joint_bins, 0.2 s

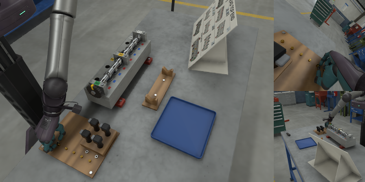R joints -25 94 -45 96 63 12 48, 450 -208 867, 0 0 -100, 1 -100 0, 8, tips 17 31 106, 18 64 108, 6 44 74, -10 40 66, -21 39 60. Torso joints 925. Base. Camera 909 -358 1568, -33 56 -76, 89 45 -5

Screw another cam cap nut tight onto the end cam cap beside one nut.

128 128 128 128 128 128 128 20 128 128 128 128 128 128 128 128 128 128 128 128 128 128 128 128 128 128 128
